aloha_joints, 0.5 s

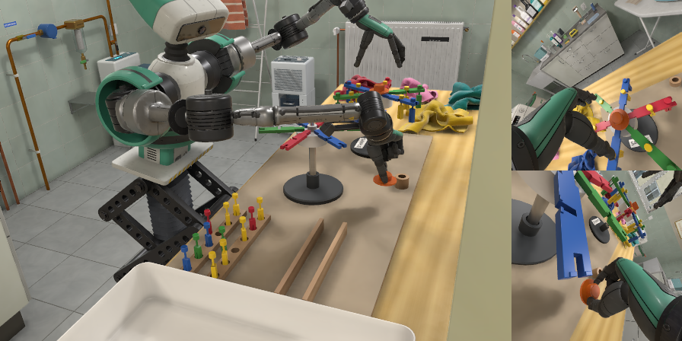R joints 110 23 -102 52 136 -67 -85, 659 -69 96, 23 5 -97, -18 98 1, 15, tips 15 25 124, 16 67 125, 6 45 63, -10 41 57, -22 41 51. L joints 117 59 -76 100 75 -92 48, 563 274 266, 0 -1 -100, -98 -18 0, 96, tips 15 12 123, 21 -106 124, 4 -106 125, -13 -107 122, -28 -104 102. Torso joints 193. Base. Camera 851 -1135 640, -40 80 -44, 91 42 -7
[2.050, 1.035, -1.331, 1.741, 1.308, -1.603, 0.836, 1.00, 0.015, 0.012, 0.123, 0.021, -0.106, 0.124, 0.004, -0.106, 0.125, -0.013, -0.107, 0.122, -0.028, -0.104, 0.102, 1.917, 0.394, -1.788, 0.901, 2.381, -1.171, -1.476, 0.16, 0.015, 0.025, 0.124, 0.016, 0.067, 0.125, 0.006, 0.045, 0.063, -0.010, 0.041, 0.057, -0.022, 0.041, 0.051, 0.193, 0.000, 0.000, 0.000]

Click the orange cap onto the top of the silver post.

[2.049, 1.036, -1.331, 1.743, 1.307, -1.602, 0.837, 1.00, 0.015, 0.012, 0.123, 0.021, -0.106, 0.124, 0.004, -0.106, 0.125, -0.013, -0.107, 0.122, -0.028, -0.104, 0.102, 2.205, 0.543, -1.852, 1.236, 2.358, -1.099, -1.074, 0.00, 0.016, 0.033, 0.123, 0.017, 0.059, 0.123, 0.006, 0.045, 0.063, -0.011, 0.041, 0.057, -0.021, 0.041, 0.051, 0.193, 0.000, 0.000, 0.000]
